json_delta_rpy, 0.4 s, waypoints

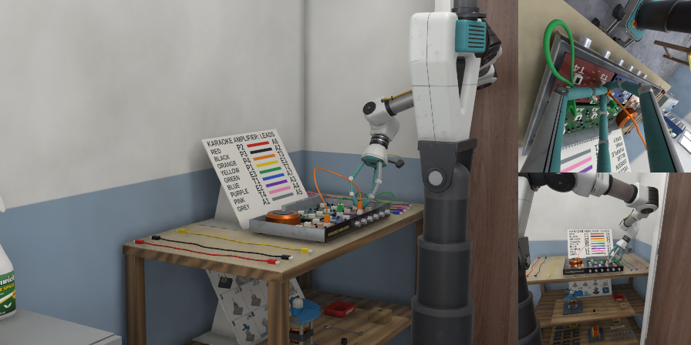R 444 -473 895, -1 57 -82, 0 82 57, 1, tips 0 0 193, 10 1 199, -11 3 199. Base. Camera -606 1649 1345, 55 -82 -15, -83 -56 0

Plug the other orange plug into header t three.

{"arm": {"position": {"x": -1.2, "y": -0.6, "z": -6.0}, "rotation": {"roll": -0.1, "pitch": 0.1, "yaw": 0.0}, "grip": 0.15, "thumb": {"thumb_x": 0.0, "thumb_y": 8.1, "thumb_z": -3.9}, "index": {"index_x": -32.5, "index_y": -14.1, "index_z": -15.7}, "middle": {"middle_x": 31.9, "middle_y": -15.8, "middle_z": -15.8}}}
